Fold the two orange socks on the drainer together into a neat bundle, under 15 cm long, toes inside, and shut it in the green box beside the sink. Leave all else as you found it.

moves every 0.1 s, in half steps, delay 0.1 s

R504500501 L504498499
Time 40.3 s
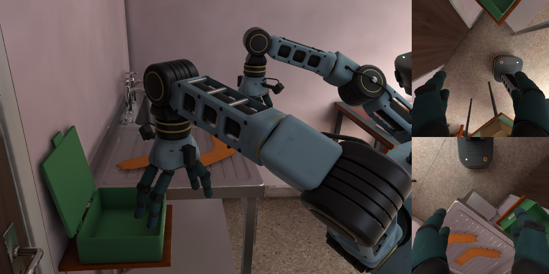C523 R528587476500600500429500430112t519434631i519566631m481566631r481434631e599560473 L483590381500600500571500570111t519566631i519434631m481434631r481566631e539554333

R504494499e497498499 L504494499
R504480499e497484499 L504480501e498482501
R504462499e497466499 L504462501e498464501
R506446500e494456495 L504444501e499450503
R506438500e491456490 L504436499e497444505
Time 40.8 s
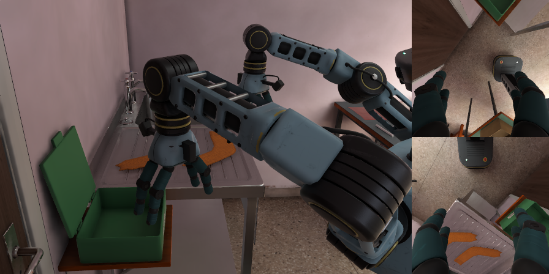C523 R527584476500600500429500430112t519434631i519566631m481566631r481434631e599557473 L483587381500600500571500570111t519566631i519434631m481434631r481566631e539551333

R504438501e490458488 L502436499e497446505
R504442499e491456492 L502442499e497448503
R504454499e501448502 L503454501e497450499
R504472501e507452510 L504470501e499462496
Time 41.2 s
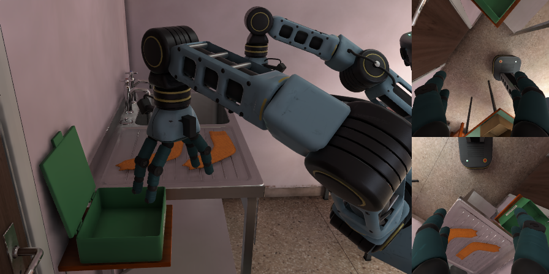C523 R528574476500600500429500430112t519434631i519566631m481566631r481434631e598549471 L483577381500600500571500570111t519566631i519434631m481434631r481566631e539541333

L504486501
hold
hold
R504498499
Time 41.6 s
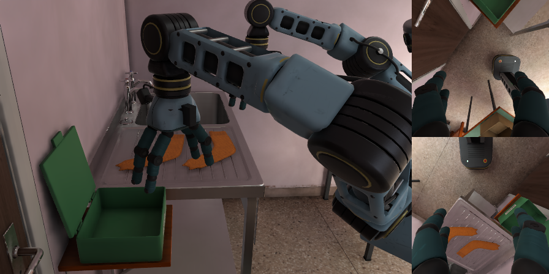C523 R528570476501600500429501430112t519434631i519566631m481566631r481434631e599542473 L483573381500600500571500570111t519566631i519434631m481434631r481566631e539537333

hold
Re495512510
Re491520518
Re489524520
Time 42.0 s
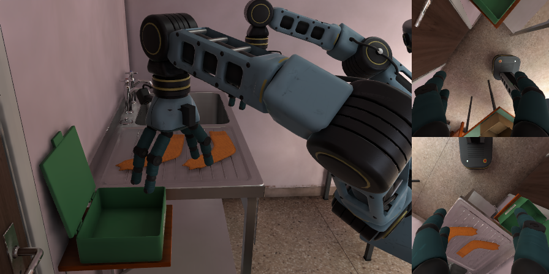C523 R528570476500600500429501430112t519434631i519566631m481566631r481434631e599543473 L483573381500600500571500570111t519566631i519434631m481434631r481566631e539537333

Re488524516
Re487522512
hold
hold
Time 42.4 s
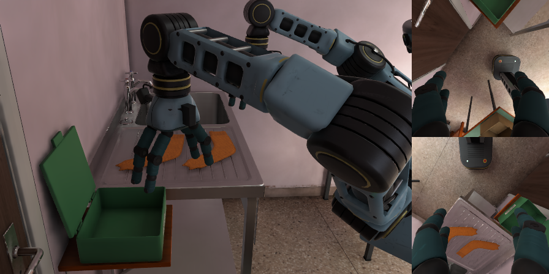C523 R528570476500600500429500430112t519434631i519566631m481566631r481434631e598546477 L483573381500600500571500570111t519566631i519434631m481434631r481566631e539537333

hold
hold
hold
B502497501
B507492503
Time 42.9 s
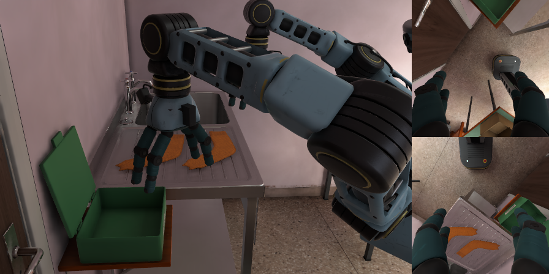C523 R528570476500600500429500430112t519434631i519566631m481566631r481434631e597547477 L483573381500600500571500570111t519566631i519434631m481434631r481566631e539537333

B512486506
B516480508
B521475509
B526470511
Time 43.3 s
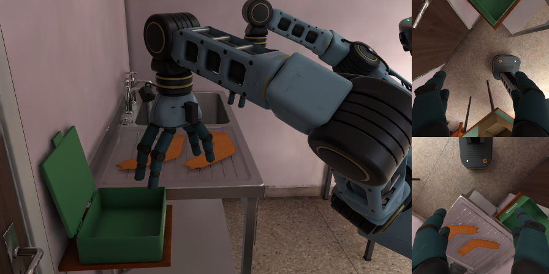C523 R527570481500600500430501429112t519434631i519566631m481566631r481434631e597547485 L484573386500600500570500572111t519566631i519434631m481434631r481566631e541536339

B530465513
B533461515
B536457517
B539454518
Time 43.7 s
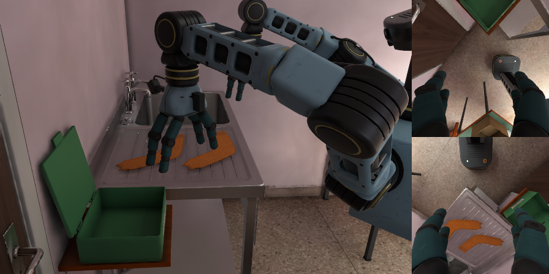C523 R525570497500600500433501426112t519434631i519566631m481566631r481434631e595547503 L486573400500600500567500574111t519566631i519434631m481434631r481566631e545536355

B542451519
B544449520
B546447521
B547446521
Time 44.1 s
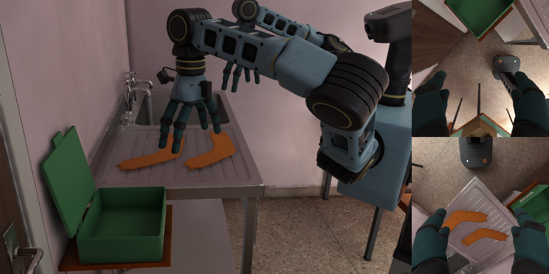C523 R522570519500600500437500422112t519434631i519566631m481566631r481434631e591547529 L488573420500600500563500578111t519566631i519434631m481434631r481566631e550536378

B547446521
B546446521
B546446521
B545447520
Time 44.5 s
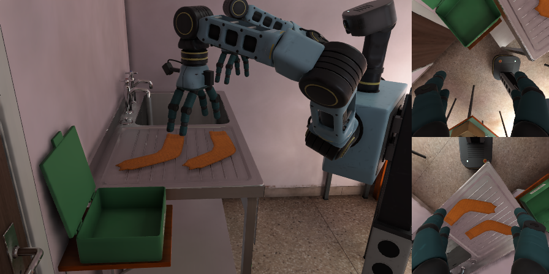C523 R517570544500600500442500418112t519434631i519566631m481566631r481434631e585547557 L489573443500600500558500582111t519566631i519434631m481434631r481566631e553537405

B543450520
B541452519
B539455517
B535459516
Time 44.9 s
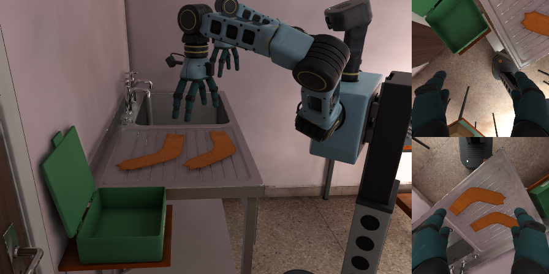C523 R511570567500600500447500415112t519434631i519566631m481566631r481434631e578547584 L489573464500600500552500585111t519566631i519434631m481434631r481566631e556537430

B532463515
B528467513
B524472510
B519477508
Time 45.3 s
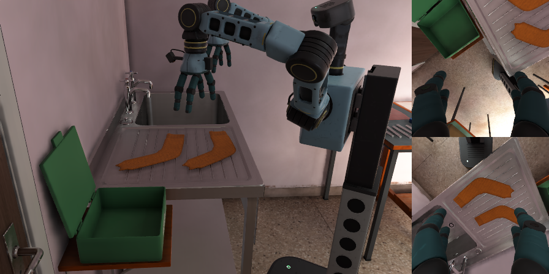C523 R505570583500600500451500413112t519434631i519566631m481566631r481434631e571547603 L488573480500600500549500587111t519566631i519434631m481434631r481566631e556537448

B514482507
B510488505
B505494502
hold
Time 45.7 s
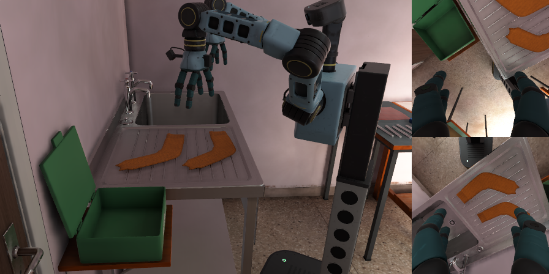C523 R502570591500600500453500412112t519434631i519566631m481566631r481434631e568547613 L488573488500600500547500588111t519566631i519434631m481434631r481566631e556537458

hold
hold
hold
hold
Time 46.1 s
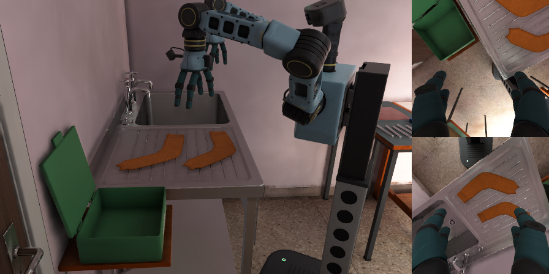C523 R502570591500600501453501412112t519434631i519566631m481566631r481434631e568547613 L488573487500600500547500588111t519566631i519434631m481434631r481566631e556537458

hold
hold
hold
R518498517500502500500 Lt500493500i500507500m500507500r500493500
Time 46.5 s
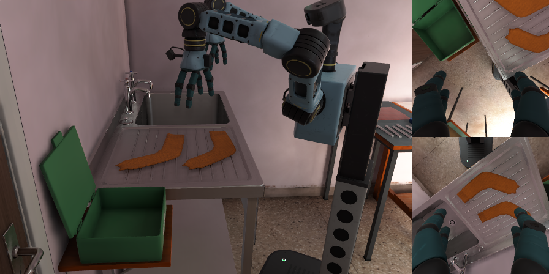C523 R502570592500600500453500412112t519434631i519566631m481566631r481434631e568547614 L487573488500600500547500588111t519566631i519434631m481434631r481566631e556537458

R531500541500504500500 Lt500488500i500512500m500512500r500488500
R550500568500506500500 Lt500488500i500512500m500512500r500488500
R564500587498506501500 Lt500489500i500511500m500511500r500489500
R574498598498508501500e561488615 Lt500489500i500511500m500511500r500489500
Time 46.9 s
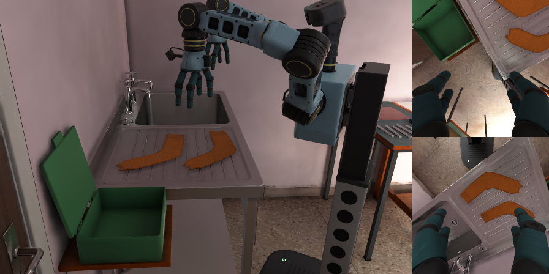C523 R506570597500600501451501413112t519434631i519566631m481566631r481434631e571545624 L487573487500600500547500588096t519556631i519443631m481443631r481557631e556537458

R577498602500508500500e575482602 Lt500489500i500511500m500511500r500489500
R578498604499510498500e580484590 Lt500489500i500511500m500511500r500489500
R580498603499510498500e580496584 Lt500489500i500511500m500511500r500489500
R579498606499510498500e580504578 Lt500489500i500511500m500511500r500489500
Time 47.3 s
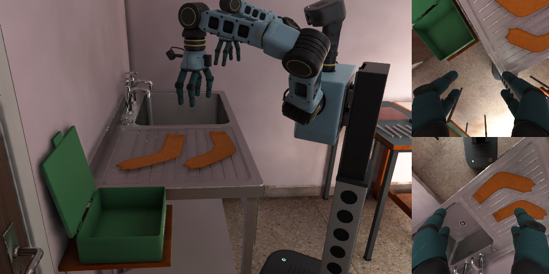C523 R518570614499600501447500415112t519434631i519566631m481566631r481434631e584543644 L488573488500600500547500588071t519543631i519455631m481455631r481545631e556537458

R579500607499508498500e585502566 Lt500489500i500511500m500511500r500489500
R580498609499508498500e587504557 Lt500495500i500511500m500511500r500489500
R579498607499508498500e583512552 Lt500495500i500505500m500505500r500495500
R578498604501510497500e580514542 Lt500499500i500501500m500501500r500499500
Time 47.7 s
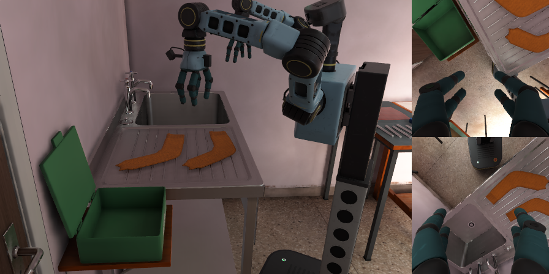C523 R532570633499600500442499418112t519434631i519566631m481566631r481434631e599543657 L487573488500600500547500588047t519531631i519467632m481467632r481533632e556537458

R574498597501510497500e575512533 Lt500494499i500506499m500506499r500494499
R560498580e560512525 Lt500499499i500502499m500502499r500499499
R546498561500504500500e543510518 Lt500496499i500507499m500507499r500493499
R533498544500504500500e530506510 Lt500501500i500499500m500499500r500500501
